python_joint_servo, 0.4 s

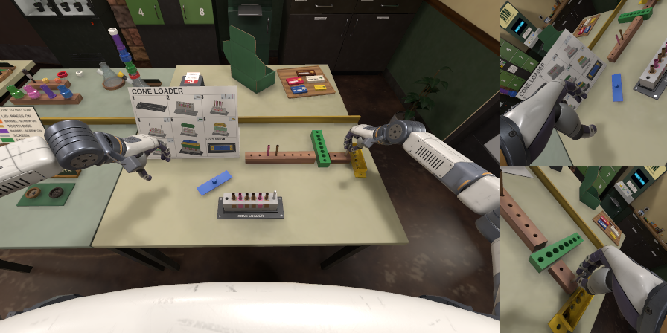R joints 45 50 -55 66 79 -38 -18, 649 -390 79, 5 2 -100, 93 35 5, 0, tips 15 40 124, 24 57 125, 6 50 125, -10 40 64, -21 40 58. L joints 55 76 -70 126 56 -51 33, 464 268 215, 0 0 -100, -91 41 0, 59, tips 15 -9 124, 24 -84 126, 6 -84 125, -10 -40 66, -22 -39 60. Torso joints 783. Base. Head 0 55. Camera 122 0 706, 57 0 -82, 0 -100 0
right.servo_j([0.781, 0.881, -0.965, 1.143, 1.371, -0.661, -0.321])
right.gripper.move(0.000)
right.move_thumb(0.015, 0.040, 0.124)
right.move_index(0.024, 0.057, 0.125)
right.move_middle(0.006, 0.050, 0.125)
right.move_ring(-0.010, 0.040, 0.064)
right.move_little(-0.021, 0.040, 0.058)
left.servo_j([0.957, 1.335, -1.224, 2.204, 0.974, -0.882, 0.574])
left.gripper.move(0.059)
left.move_thumb(0.015, -0.009, 0.124)
left.move_index(0.024, -0.084, 0.126)
left.move_middle(0.006, -0.084, 0.125)
left.move_ring(-0.010, -0.040, 0.066)
left.move_little(-0.022, -0.039, 0.060)
torso.move(0.783)
base.move(0.000, 0.000, 0.000)
head.move(0.002, 0.961)

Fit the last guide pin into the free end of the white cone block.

right.servo_j([0.846, 0.978, -0.952, 1.349, 1.294, -0.783, -0.135])
right.move_thumb(0.015, 0.045, 0.123)
right.move_index(0.023, 0.053, 0.124)
right.move_middle(0.006, 0.048, 0.125)
right.move_ring(-0.010, 0.041, 0.061)
right.move_little(-0.021, 0.039, 0.056)
left.servo_j([0.956, 1.336, -1.224, 2.204, 0.974, -0.881, 0.574])
left.gripper.move(0.060)
left.move_little(-0.021, -0.039, 0.060)
head.move(0.001, 0.960)
